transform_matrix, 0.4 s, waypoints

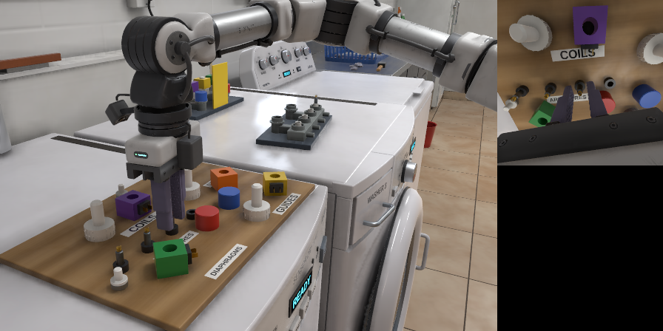R 682 286 37, 0 -1 -100, 13 -99 1, 23. Base. Camera 342 712 317, 43 -83 -36, -89 -46 0
matrix: 0.991 0.133 -0.002 0.682 0.133 -0.991 -0.007 0.286 -0.003 0.007 -1.000 0.037; gripper: 0.023
base: 0.000 0.000 0.000

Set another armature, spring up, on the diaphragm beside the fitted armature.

matrix: 0.991 0.133 -0.001 0.682 0.133 -0.991 -0.007 0.286 -0.002 0.007 -1.000 0.038; gripper: 0.000
